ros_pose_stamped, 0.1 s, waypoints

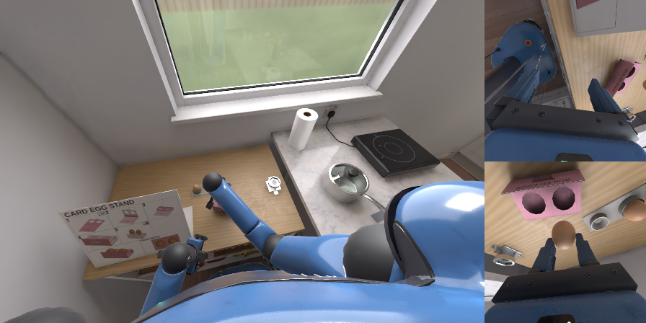R 512 -8 935, 34 -14 -93, 39 92 0, 40. L 252 124 939, 19 -9 -98, 89 -41 21, 94. Base. Camera 104 -16 1665, 61 -13 -78, -22 -98 0
right_pose: {position: {x: 0.5116, y: -0.0080, z: 0.9351}, orientation: {x: 0.198, y: 0.962, z: -0.036, w: 0.186}}
right_gripper: {position: 0.0401}
left_pose: {position: {x: 0.2524, y: 0.1237, z: 0.9385}, orientation: {x: 0.838, y: 0.535, z: 0.058, w: 0.089}}
left_gripper: {position: 0.0940}
base: {forward: 0.0000, left: 0.0000, turn_left: 0.000}

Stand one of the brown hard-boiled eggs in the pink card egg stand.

right_pose: {position: {x: 0.4936, y: -0.0250, z: 0.9344}, orientation: {x: 0.211, y: 0.959, z: -0.038, w: 0.185}}
right_gripper: {position: 0.0380}
left_pose: {position: {x: 0.2530, y: 0.1233, z: 0.9390}, orientation: {x: 0.839, y: 0.535, z: 0.056, w: 0.082}}
base: {forward: -0.0003, left: 0.0000, turn_left: 0.000}
